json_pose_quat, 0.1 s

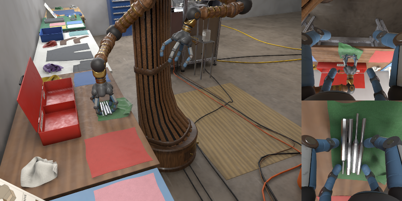R -104 -665 868, 0 0 -100, 100 9 0, 89, tips 0 -55 179, 53 0 179, 0 54 179, -55 -1 179. L 197 -319 1109, -28 -34 -90, 95 4 -31, 139, tips 0 80 179, 79 0 179, 0 -79 179, -79 0 179. Base. Camera 715 -1546 1599, -42 75 -51, 88 47 -3
{"right": {"position": [-0.104, -0.665, 0.868], "rotation": [0.002, 0.673, 0.740, 0.001], "gripper": 0.089, "thumb": [0.000, -0.055, 0.179], "index": [0.053, 0.000, 0.179], "middle": [0.000, 0.054, 0.179], "ring": [-0.055, -0.001, 0.179]}, "left": {"position": [0.197, -0.319, 1.109], "rotation": [0.010, 0.654, 0.722, -0.225], "gripper": 0.139, "thumb": [0.000, 0.080, 0.179], "index": [0.079, 0.000, 0.179], "middle": [0.000, -0.079, 0.179], "ring": [-0.079, 0.000, 0.179]}, "base": [0.000, 0.000, 0.000]}

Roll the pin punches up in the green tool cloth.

{"right": {"position": [-0.103, -0.664, 0.867], "rotation": [0.001, 0.660, 0.751, 0.001], "thumb": [0.000, -0.054, 0.179], "index": [0.054, -0.001, 0.179], "middle": [0.000, 0.054, 0.178], "ring": [-0.057, -0.001, 0.179]}, "left": {"position": [0.198, -0.319, 1.109], "gripper": 0.140, "index": [0.080, 0.000, 0.179], "ring": [-0.080, 0.000, 0.179]}}
